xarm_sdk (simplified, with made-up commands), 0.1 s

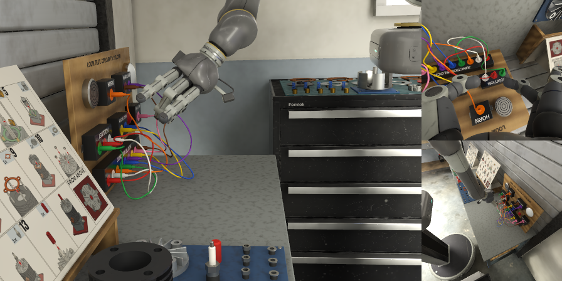R 629 126 199, 59 36 -72, -16 93 33, 44, tips 0 -34 158, 30 123 159, 0 33 160, -30 124 157. Base. Camera 275 1131 411, 22 -94 -24, -97 -22 -3
arm.set_servo_cartesian([629.3, 125.7, 199.0, 155.3, 37.4, 174.1])
arm.set_gripper_position(245)
arm.move_thumb(0.0, -34.2, 157.9)
arm.move_index(30.3, 122.8, 158.7)
arm.move_middle(0.0, 33.0, 160.1)
arm.move_ring(-30.3, 124.4, 157.0)
base.move(0.0, 0.0, 0.0)

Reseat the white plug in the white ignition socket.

arm.set_servo_cartesian([588.5, 122.3, 209.8, 158.4, 37.6, 176.0])
arm.set_gripper_position(250)
arm.move_thumb(0.0, -34.4, 158.7)
arm.move_index(30.3, 125.0, 156.5)
arm.move_middle(0.0, 33.4, 160.0)
arm.move_ring(-30.3, 124.4, 157.3)
base.move(0.2, 0.0, 0.0)
